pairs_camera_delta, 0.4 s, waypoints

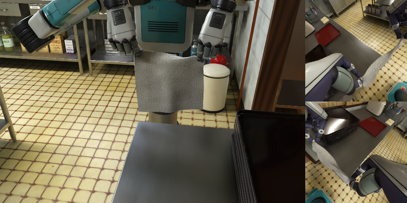R -52 -147 823, 21 60 78, 11 77 -62, 0, tips 17 38 123, 22 55 121, 6 36 87, -9 31 78, -18 32 70. L 143 -130 799, -5 60 80, 33 -75 58, 0, tips 16 -38 122, 21 -55 121, 6 -34 79, -9 -30 71, -17 -31 63. Camera 1321, 0 -86 -51

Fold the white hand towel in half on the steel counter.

R: position x=-1 y=+0 z=+0 rotation rx=+0.0 ry=+0.1 rz=+0.0 thumb thumb_x=+0 thumb_y=+6 thumb_z=-2 index index_x=-1 index_y=-3 index_z=-1 middle middle_x=+0 middle_y=-1 middle_z=+0 ring ring_x=+0 ring_y=+0 ring_z=-1 little little_x=+1 little_y=+0 little_z=+0 | L: position x=-1 y=+0 z=-1 rotation rx=+0.0 ry=+0.1 rz=+0.0 grip=+1 thumb thumb_x=+0 thumb_y=-5 thumb_z=-2 index index_x=+0 index_y=+3 index_z=-1 middle middle_x=+0 middle_y=+0 middle_z=+0 ring ring_x=+0 ring_y=+0 ring_z=-2 little little_x=+1 little_y=+0 little_z=+0
